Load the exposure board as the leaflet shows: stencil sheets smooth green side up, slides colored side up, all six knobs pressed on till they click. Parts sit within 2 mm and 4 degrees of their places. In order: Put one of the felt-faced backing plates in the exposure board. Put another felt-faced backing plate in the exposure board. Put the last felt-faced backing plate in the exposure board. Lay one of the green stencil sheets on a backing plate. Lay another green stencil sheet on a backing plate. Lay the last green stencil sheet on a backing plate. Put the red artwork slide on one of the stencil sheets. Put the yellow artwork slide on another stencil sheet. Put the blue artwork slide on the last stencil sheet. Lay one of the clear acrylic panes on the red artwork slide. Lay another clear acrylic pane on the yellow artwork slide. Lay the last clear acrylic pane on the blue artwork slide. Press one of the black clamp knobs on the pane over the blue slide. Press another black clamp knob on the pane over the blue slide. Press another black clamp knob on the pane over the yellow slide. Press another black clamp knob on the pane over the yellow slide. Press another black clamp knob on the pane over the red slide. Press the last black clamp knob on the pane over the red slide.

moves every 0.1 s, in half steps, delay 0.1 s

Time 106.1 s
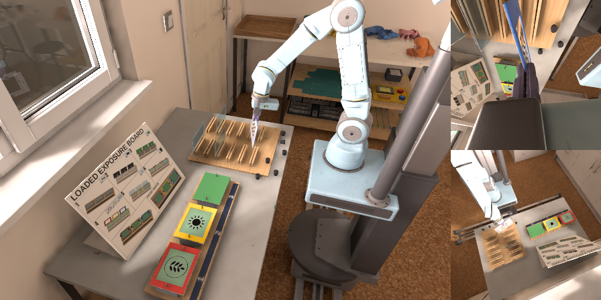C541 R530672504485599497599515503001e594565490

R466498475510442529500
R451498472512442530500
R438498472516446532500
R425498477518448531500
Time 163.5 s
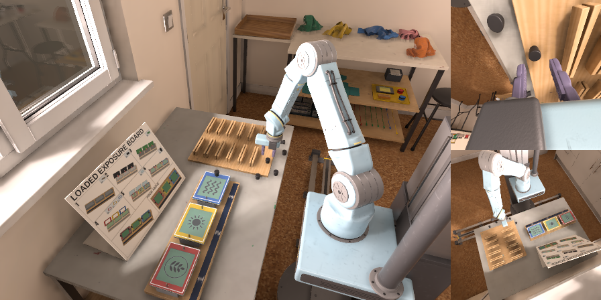C541 R550717496500600500405500530035e568592467

hold
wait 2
R500502500
R498508499
R498516499
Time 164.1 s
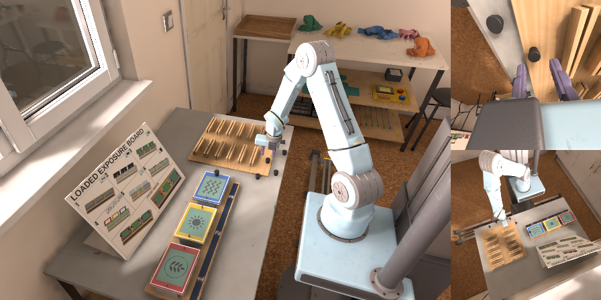C541 R550718496500600500405500530035e567592468

R496524498
R497528501
R497526501
R497518501
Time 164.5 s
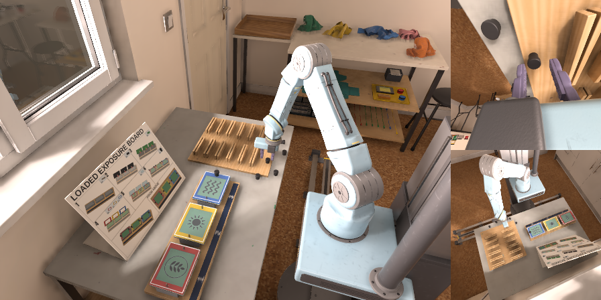C541 R550723496500600500405500531035e565596471

R496510500
R497504501
hold
hold
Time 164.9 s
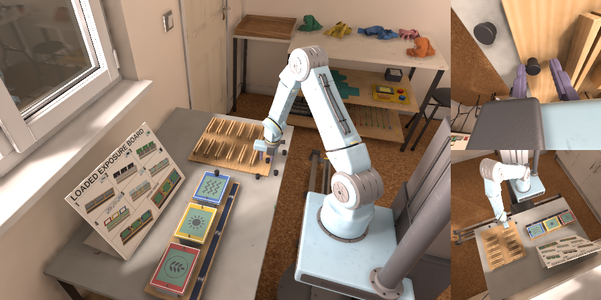C541 R549725496500600500405500531035e564597471

R500500500500500500465
hold
hold
hold
hold
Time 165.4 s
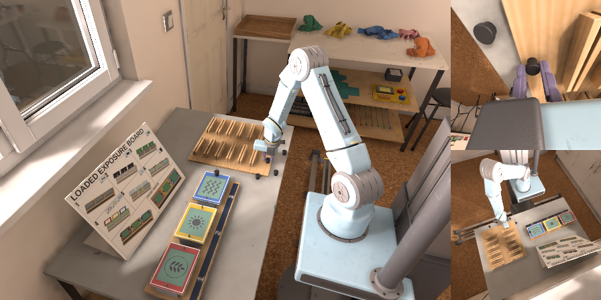C541 R549725496500600500405500531020e564597471

hold
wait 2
R500494500
R498484499
R493458492
